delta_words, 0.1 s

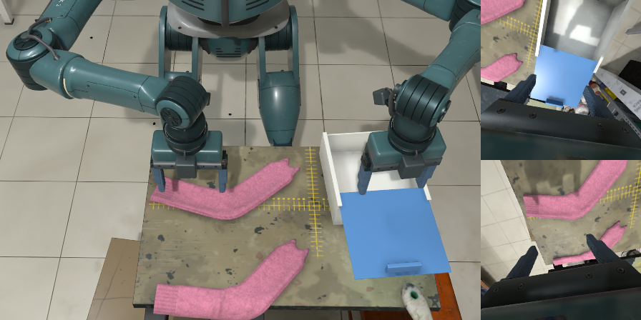R -87 852 572, 0 100 -3, 100 0 -2, 95. L 256 827 557, 0 100 0, 99 0 13, 92. Base. Camera 994, 0 81 59, 100 0 0

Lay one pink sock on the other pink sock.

R left 8 down 5 near 41 tipnear 3 cw 2 close 36 L left 41 down 15 near 18 ccw 11 close 36
